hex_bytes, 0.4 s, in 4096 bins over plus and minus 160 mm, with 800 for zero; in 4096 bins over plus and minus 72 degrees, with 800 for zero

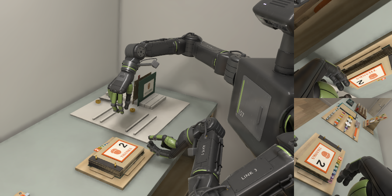R -56 540 1045, 4 100 -4, -53 -1 -85, 25, tips 15 27 125, 24 66 126, 6 68 125, -10 40 66, -21 39 60. L 55 590 902, -91 0 42, -5 -99 -11, 14, tips 15 -33 124, 24 -61 125, 6 -61 125, -10 -40 66, -22 -39 60. Base. Camera 1528, 3 42 90, 100 -7 0

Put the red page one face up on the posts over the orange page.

6223227087F97EB994E2080084B7E77F479C7F48007E87F48018017E77FC8007E4800800800800800800DC0800800800800800800800800800800800800800800800800800800
